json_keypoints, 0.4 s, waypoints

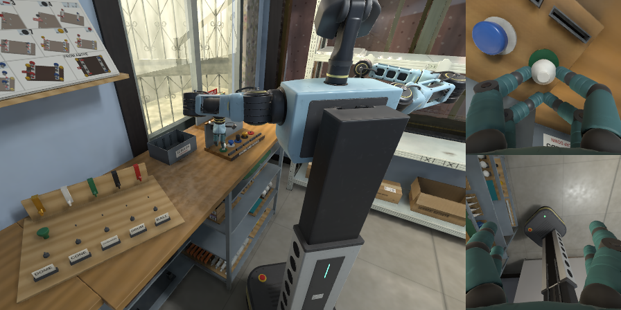R 347 -301 271, 0 0 -100, -68 -73 0, 112, tips 19 -66 131, 19 66 131, -19 66 131, -19 -66 131. L 528 310 64, 0 0 -100, -97 24 0, 25, tips 19 21 130, 19 -21 131, -19 -5 126, -19 6 126. Base. Camera -593 416 676, 84 -13 -52, -16 -99 0
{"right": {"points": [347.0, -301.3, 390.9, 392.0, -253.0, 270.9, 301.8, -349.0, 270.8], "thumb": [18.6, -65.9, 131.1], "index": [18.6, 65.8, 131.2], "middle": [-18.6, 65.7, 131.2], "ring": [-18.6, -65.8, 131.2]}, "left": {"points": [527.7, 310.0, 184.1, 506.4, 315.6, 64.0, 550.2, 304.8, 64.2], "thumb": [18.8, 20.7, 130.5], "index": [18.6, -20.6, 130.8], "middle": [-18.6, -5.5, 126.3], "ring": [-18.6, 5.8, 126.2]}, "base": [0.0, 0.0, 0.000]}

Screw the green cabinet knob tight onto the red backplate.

{"right": {"points": [347.4, -301.0, 390.8, 392.3, -252.9, 270.7, 302.2, -348.9, 270.8], "index": [18.6, 65.7, 131.2], "ring": [-18.6, -65.7, 131.2]}, "left": {"points": [524.9, 307.5, 183.5, 499.1, 309.2, 63.5, 551.1, 306.3, 63.6], "thumb": [18.8, 25.1, 130.8], "index": [18.6, -24.8, 130.9], "middle": [-18.6, -9.6, 126.7], "ring": [-18.6, 9.9, 126.6]}, "base": [-0.1, 0.1, 0.000]}
